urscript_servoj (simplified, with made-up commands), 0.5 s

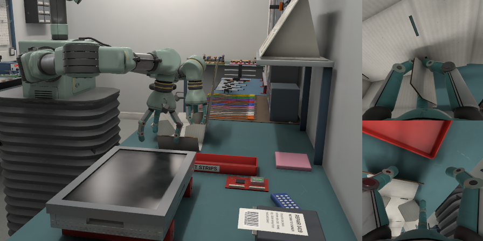R joints 101 44 -102 103 -110 106 33, 462 -227 63, -12 2 -99, -98 15 12, 108, tips 0 -63 146, 52 30 146, -53 31 147. L joints 76 26 -72 92 -144 117 127, 544 98 17, 8 -8 -99, -23 97 -10, 0, tips 0 7 145, 4 -7 146, -6 -6 146. Torso joints 266. Base. Camera 755 -1368 404, -18 95 -24, 98 19 1
right: servoj([1.7656, 0.7634, -1.7745, 1.7953, -1.9186, 1.8484, 0.5714])
right: rq_move(62)
right: set_thumb([0.000, -0.063, 0.146])
right: set_index([0.052, 0.030, 0.146])
right: set_middle([-0.053, 0.031, 0.147])
left: servoj([1.3311, 0.4476, -1.2583, 1.6006, -2.5076, 2.0471, 2.2157])
left: rq_move(255)
left: set_thumb([0.000, 0.007, 0.145])
left: set_index([0.004, -0.007, 0.146])
left: set_middle([-0.006, -0.006, 0.146])
set_torso([0.266])
set_base([0.000, 0.000, 0.0000])

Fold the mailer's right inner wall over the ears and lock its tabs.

right: servoj([1.7820, 0.7297, -1.7868, 1.7954, -1.9168, 1.8773, 0.5565])
right: rq_move(68)
right: set_thumb([0.000, -0.059, 0.147])
right: set_index([0.053, 0.031, 0.146])
left: servoj([1.2993, 0.4368, -1.2666, 1.5775, -2.5126, 2.0239, 2.2131])
left: set_thumb([0.000, -0.004, 0.139])
left: set_index([-0.009, 0.005, 0.136])
left: set_middle([0.008, 0.004, 0.136])
set_base([0.000, 0.000, 0.0008])
